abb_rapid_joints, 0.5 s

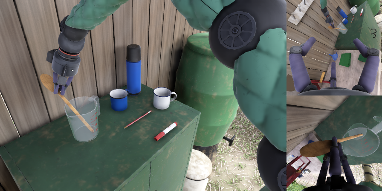R joints 46 29 10 72 3 38 -3, 524 -654 207, 38 -5 -92, -70 -66 -26, 13. L joints 8 22 23 92 60 78 23, 500 22 377, -10 -98 -16, -91 15 -37, 102. Torso joints 379. Camera 257 -32 595, -5 -83 -55, -100 4 2
T_ROB_R: MoveAbsJ [46.4,29.1,9.6,71.8,2.9,37.7,-3.4], vmax, fine, tool0;
T_ROB_R: g_MoveTo 13.2;
T_ROB_L: MoveAbsJ [7.8,22.2,22.6,91.8,59.8,78.2,22.7], vmax, fine, tool0;
T_ROB_L: g_MoveTo 102.0;
Set_torso [379.3];

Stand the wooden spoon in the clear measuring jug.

T_ROB_R: MoveAbsJ [46.6,29.3,9.9,71.9,3.0,37.1,-3.6], vmax, fine, tool0;
T_ROB_R: g_MoveTo 7.3;
